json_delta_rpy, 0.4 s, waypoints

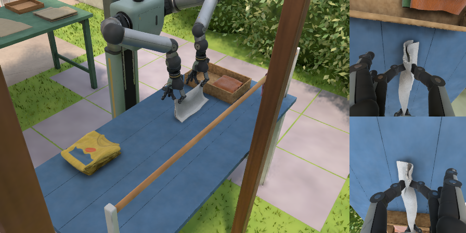R 523 -231 894, 12 6 -99, -99 1 -12, 3, tips 0 -13 144, 23 87 142, 0 9 145, -23 77 145. L 523 -8 892, 11 -7 -99, 99 1 11, 4, tips 0 12 144, 23 -78 145, 0 -9 145, -23 -79 145. Base. Camera 1361 -1428 1908, -46 65 -61, 80 60 3

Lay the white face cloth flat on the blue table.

{"right": {"position": {"x": -55.0, "y": -0.5, "z": -44.3}, "rotation": {"roll": -0.5, "pitch": 1.5, "yaw": 0.4}, "grip": 0.00, "thumb": {"thumb_x": 0.0, "thumb_y": 6.4, "thumb_z": -2.3}, "index": {"index_x": 0.0, "index_y": 2.4, "index_z": -1.9}, "middle": {"middle_x": 0.0, "middle_y": -9.2, "middle_z": -4.0}, "ring": {"ring_x": 0.0, "ring_y": 0.1, "ring_z": -0.2}}, "left": {"position": {"x": -56.1, "y": 0.2, "z": -44.4}, "rotation": {"roll": 0.6, "pitch": 1.6, "yaw": 0.0}, "grip": 0.00, "thumb": {"thumb_x": 0.0, "thumb_y": -6.1, "thumb_z": -2.1}, "index": {"index_x": 0.0, "index_y": -0.7, "index_z": -0.4}, "middle": {"middle_x": 0.0, "middle_y": 10.4, "middle_z": -4.4}, "ring": {"ring_x": 0.0, "ring_y": -0.6, "ring_z": -0.3}}, "base": {"forward": 0.2, "left": -0.2, "turn_left": 0.0}}
